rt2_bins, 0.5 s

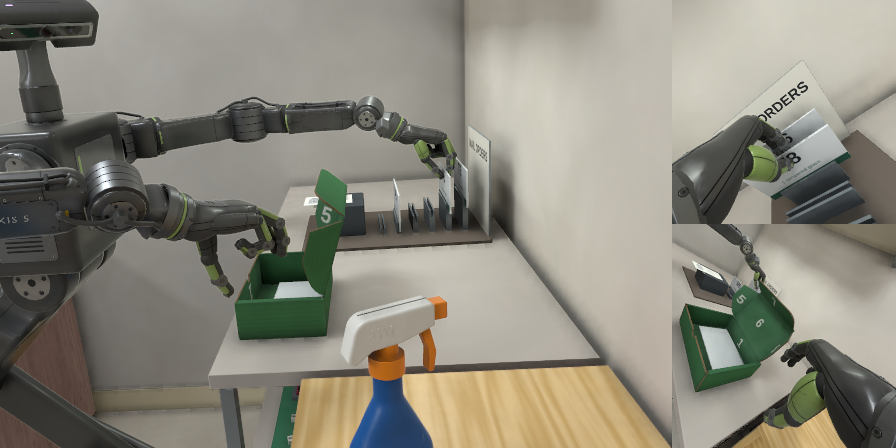R 417 -294 980, 29 26 -92, 71 59 39, 76, tips 15 1 124, 24 92 125, 7 92 126, -10 40 66, -21 39 60. L 767 333 954, 35 -1 -94, -94 1 -35, 0, tips 15 -41 125, 23 -56 125, 6 -56 125, -10 -40 60, -21 -40 54. Base. Camera 573 -1072 1272, -4 96 -29, 100 3 -7

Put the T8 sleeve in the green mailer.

0 128 128 128 128 128 128 52 128 128 128 128 128 128 128 128 128 128 128 128 128 128 128 126 127 170 128 128 128 255 128 128 128 128 128 128 128 128 128 127 127 126 128 127 127 128 128 128
